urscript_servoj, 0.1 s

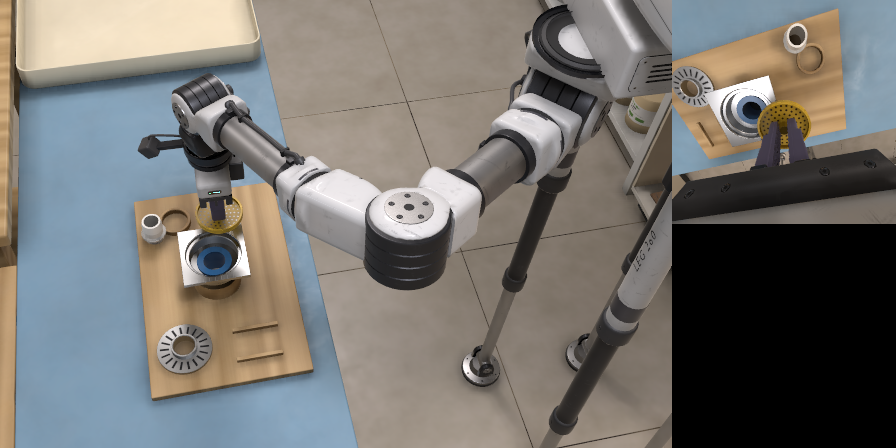R joints -45 99 97 107 -97 -80 -61, 718 -69 127, 0 0 -100, 0 -100 0, 11. Torso joints 672. Base. Camera 705 743 1156, -12 -59 -80, -98 18 2
servoj([-0.7854, 1.7338, 1.6972, 1.8748, -1.6945, -1.4000, -1.0684])
rq_move(228)
set_torso([0.672])
set_base([0.000, 0.000, 0.0000])

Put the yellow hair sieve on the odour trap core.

servoj([-0.8505, 1.7331, 1.7127, 1.8457, -1.6929, -1.3924, -0.9732])
rq_move(255)
set_base([0.000, 0.000, -0.0001])
